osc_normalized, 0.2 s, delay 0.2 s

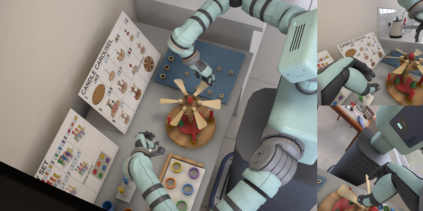R 331 -79 1081, 1 1 -100, -95 32 0, 29, tips 12 11 104, 13 68 105, 5 37 62. L 424 198 1068, -34 -51 -79, -84 55 1, 16, tips 13 -25 105, 18 -54 105, 3 -53 105. Base. Camera 105 699 2453, 23 -41 -89, -93 -35 -8

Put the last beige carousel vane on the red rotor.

done
